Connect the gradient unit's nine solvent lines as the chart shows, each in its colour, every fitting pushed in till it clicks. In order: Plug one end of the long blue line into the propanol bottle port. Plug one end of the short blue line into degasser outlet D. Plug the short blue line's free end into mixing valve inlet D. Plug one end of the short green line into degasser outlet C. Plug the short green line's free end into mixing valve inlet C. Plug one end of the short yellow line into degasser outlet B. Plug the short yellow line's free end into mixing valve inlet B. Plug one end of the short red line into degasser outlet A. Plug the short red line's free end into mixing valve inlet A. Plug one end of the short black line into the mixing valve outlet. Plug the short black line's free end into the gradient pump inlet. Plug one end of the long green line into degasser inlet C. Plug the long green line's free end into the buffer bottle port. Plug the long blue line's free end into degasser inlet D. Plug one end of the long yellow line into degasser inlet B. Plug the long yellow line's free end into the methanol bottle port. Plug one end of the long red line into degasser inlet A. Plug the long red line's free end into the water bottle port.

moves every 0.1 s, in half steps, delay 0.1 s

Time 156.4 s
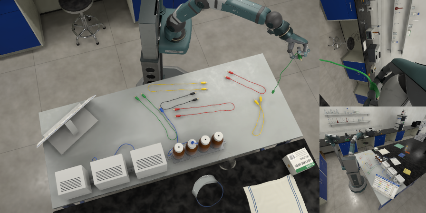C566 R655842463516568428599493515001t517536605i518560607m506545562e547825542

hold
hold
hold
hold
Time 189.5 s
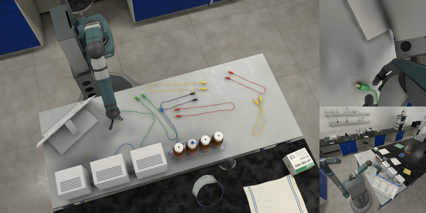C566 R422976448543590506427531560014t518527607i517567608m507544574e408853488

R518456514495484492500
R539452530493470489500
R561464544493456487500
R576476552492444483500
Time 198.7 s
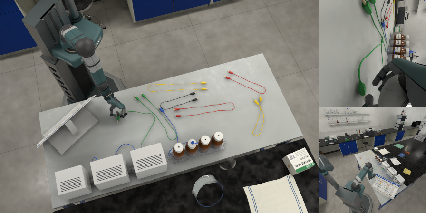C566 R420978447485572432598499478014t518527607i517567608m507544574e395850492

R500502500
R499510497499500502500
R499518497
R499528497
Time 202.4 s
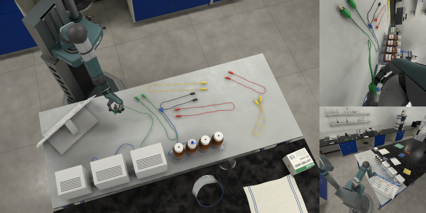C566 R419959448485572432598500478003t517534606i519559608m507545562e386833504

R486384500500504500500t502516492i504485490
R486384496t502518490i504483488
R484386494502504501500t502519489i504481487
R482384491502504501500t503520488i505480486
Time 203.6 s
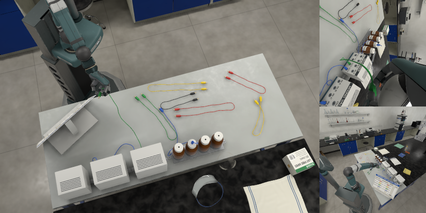C566 R408885440474567430597518481003t517534606i519559608m507545562e354814552

R473452415502496523500
R474492401502496523500
R479534397501494520500
R484564408501492520500
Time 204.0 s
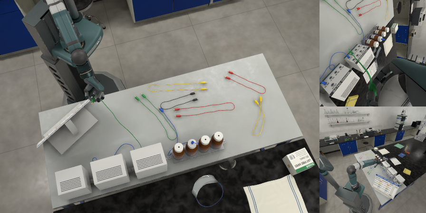C566 R403877422466563430593533485003t517534606i519559608m507545562e360815537

R488584420501488520500
R492594430501486520500
R496600437502484518500
R497604443502484518500
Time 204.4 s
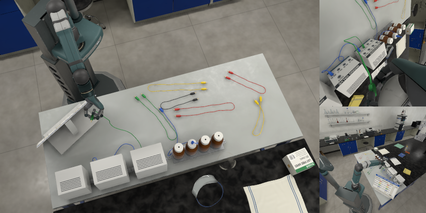C566 R401894406463559429588547493003t517534606i519559608m507545562e367820518

R501606448502484518500
R502610453504482519500
R503610456505482518500
R503610459503480517500
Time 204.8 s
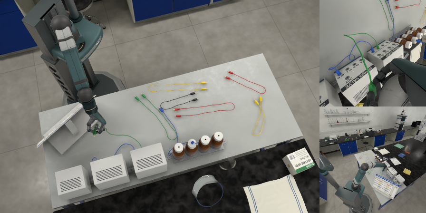C566 R401913396464557426582557504003t517534606i519559608m507545562e371827506

R503612463503480517500
R505612467503480517500
R505614474504480515500
R504614479504482512500
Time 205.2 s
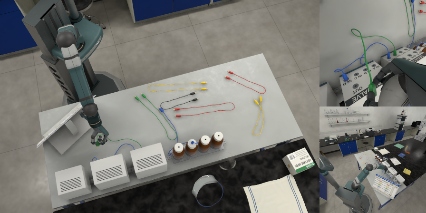C566 R402940387468555423572567518003t517534606i519559608m507545562e376843488

R502614489502490508500
R501612498
R502604501
R503588499
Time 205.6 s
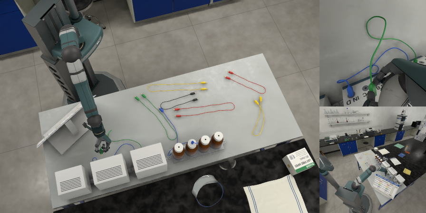C566 R402963384470555422567570524003t517534606i519559608m507545562e379856479

R506558487
R509528475
R509508479t502516491i503483488
Rt501512494i502487491m500501499
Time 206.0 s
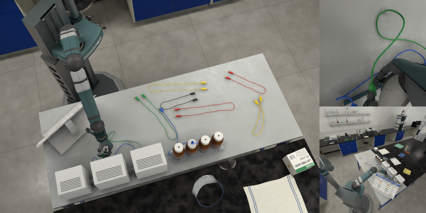C566 R403974381470555422567570524003t517534606i519559608m507545562e381864475

Rt501509496i502490493
hold
R500500500500500500500m500499501
hold
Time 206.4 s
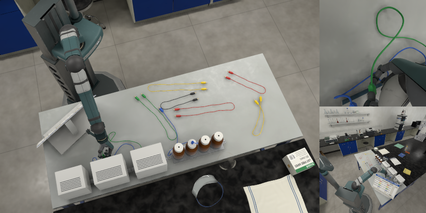C566 R403974381470555422567570524003t517534606i521558608m507546561e381864475

hold
hold
R504500491489502495500
R507502483482504491500
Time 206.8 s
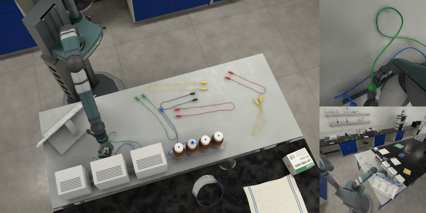C566 R403974380470554422567570523003t517534606i520558608m507545562e381864475

R507502483486504493500t502510496i500489493
R503502488t503508497i500490494
R502500489
R503500492t502509496
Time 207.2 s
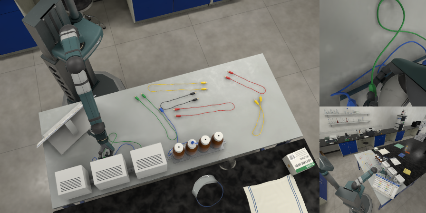C566 R404974377471549418571569516003t518534607i518558608m507545562e381866474

R502498494t501511495i502489493
Rt500513494i502488492
Rt500515493i503486491
Rt500517491i503484490
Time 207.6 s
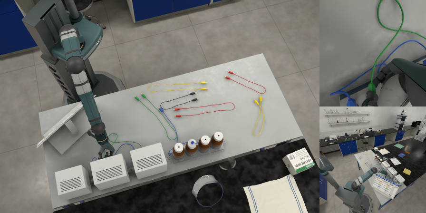C566 R404974377471549418571569516003t519534607i518558607m507545562e381866474

Rt501520489i504482488
R499498504t501521488i504481487
R498500511
R498500511t501519489i504482487
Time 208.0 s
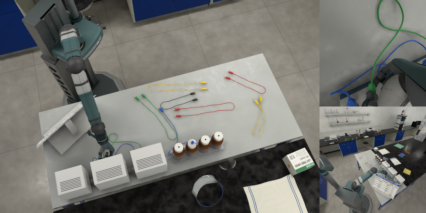C566 R404974377471549418571569516003t519534607i519558608m507545562e381866474

Rt500515492i503485490m500501499
Rt500510495i502489493
Rt499509496i502490494
R500500500502498501500
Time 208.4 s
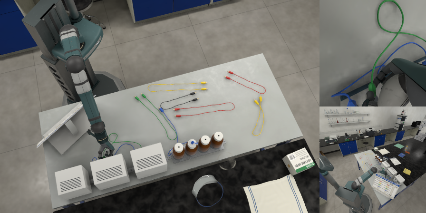C566 R404974378471549418571569516003t519534607i518558608m507546562e381865475

R500500500507492507500m500499501
R501502498513486513500
R501502496509490511500
R502500494
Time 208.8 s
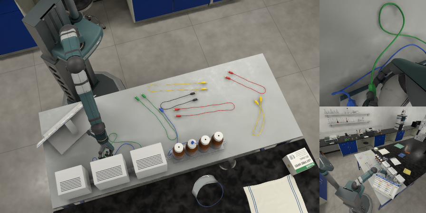C566 R404974378473552419565572524003t518534607i518558608m507545562e381866474

R501498491
R502500489
R502500494
Rt500510495i502489494
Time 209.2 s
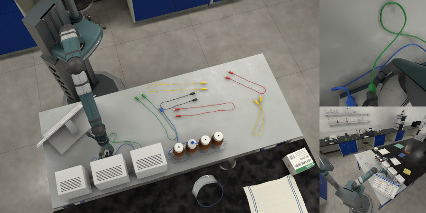C566 R405974377473552419565572525003t518534607i518558608m507545562e381868474

Rt501513493i503487492
Rt501515492i503486491
Rt501518490i504483489
R502500494500498500500t501520488i504482487
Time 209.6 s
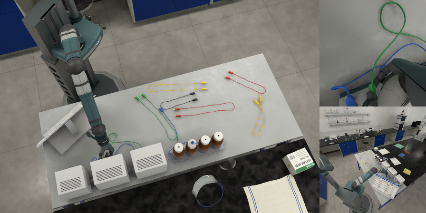C566 R405974376473552419565572525003t518534607i518558608m507545562e381868474

R502500489501498503500t501521487i504481486
R502500487501498503500
R502500487501498503500
R502500487501498503500
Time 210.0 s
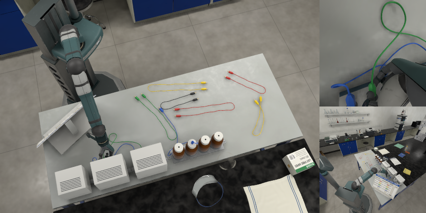C566 R405974375473552419564573526003t518534607i519558607m507545562e381869473

R503500485502498504500
R504498483503498502500
R502498482502498501500
R502498482
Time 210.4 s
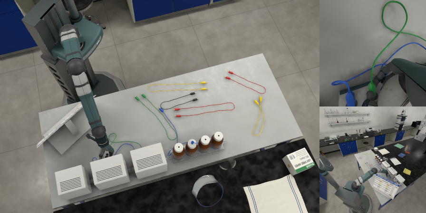C566 R405974375474553420562573528003t519534606i519558607m507545562e381870473

R503498481
hold
R504498483500500500500
hold
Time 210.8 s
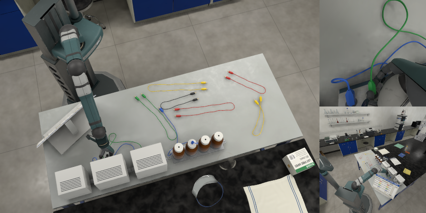C566 R405974374474553420561574529003t519534606i519558607m507545562e381871472

R503498485t501521487i503481488
hold
hold
hold
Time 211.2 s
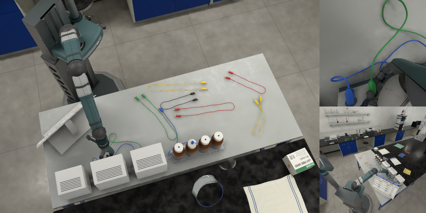C566 R405974373474554420561574529003t520534606i519559607m507545562e381872472

hold
R501500496
R500500500500500500500
R499500502
R499500502
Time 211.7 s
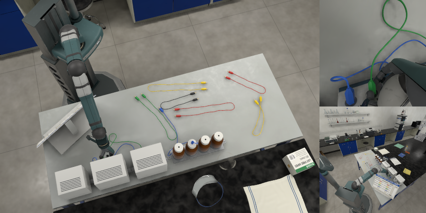C566 R405974373474553420561574529003t519534607i519558608m507545562e381871472

Rt500517490i503484490
Rt500512493i502488493
R500500500t500504498i501496498
Rt500499500i500501500
Rt501497500i500503500
Rt500495500i499505500
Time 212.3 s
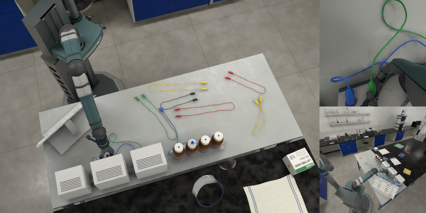C566 R405974373474554420561574529004t519533607i519559608m507545562e381871472

Rt499494501i499506500m500499505
Rt498497500i499504500m500499506
Rm499500507
Rm499500506
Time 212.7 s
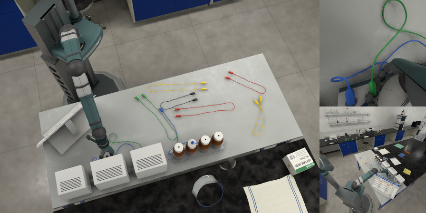C566 R405974373474554420561574529012t518528607i518565608m507544567e381871472

Rm500500505
Rt498500500m500500504
Rm500500502
hold
R501498503t498498500i500501500
